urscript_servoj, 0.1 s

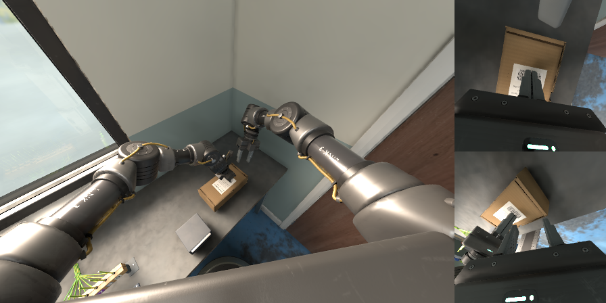R joints 82 1 -144 34 -47 62 -50, 604 -172 170, -34 26 -90, 11 -94 -32, 50. L joints 70 -6 -110 60 -42 -13 98, 558 -89 102, 22 -31 -93, -82 -57 0, 1. Torso joints 925. Base. Head -9 49. Camera 127 -13 817, 64 -10 -76, -15 -99 0
servoj([1.4317, 0.0255, -2.5080, 0.5872, -0.8256, 1.0753, -0.8654]) # right
rq_move(138) # right
servoj([1.2144, -0.0965, -1.9212, 1.0477, -0.7386, -0.2256, 1.7069]) # left
rq_move(253) # left
set_torso([0.925])
set_base([0.000, 0.000, 0.0000])
set_head([-0.1498, 0.8622])

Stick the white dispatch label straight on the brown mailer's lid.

servoj([1.4388, 0.0296, -2.4969, 0.6017, -0.8352, 1.0634, -0.8683]) # right
servoj([1.2865, 0.0134, -1.8849, 1.3098, -0.8229, -0.3068, 1.8207]) # left
rq_move(162) # left
set_torso([0.924])
set_base([0.000, 0.000, 0.0002])
